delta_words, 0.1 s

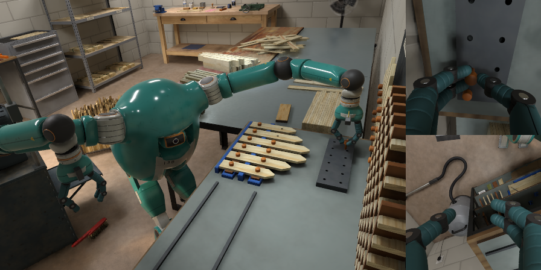R -378 547 624, 0 100 0, 77 0 64, 48, tips 0 -33 145, 12 32 147, -12 32 146. L 476 615 934, 5 100 -3, -88 5 47, 7, tips 0 12 145, 12 -11 146, -12 -13 146. Base. Camera 691, -5 50 86, 100 9 0

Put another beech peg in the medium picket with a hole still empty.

R right 0 close 1t500500500i500499500m500500500 L left 30 up 21 away 16 tipaway 0 close 7t500490495i500508497m500509497 B500500500
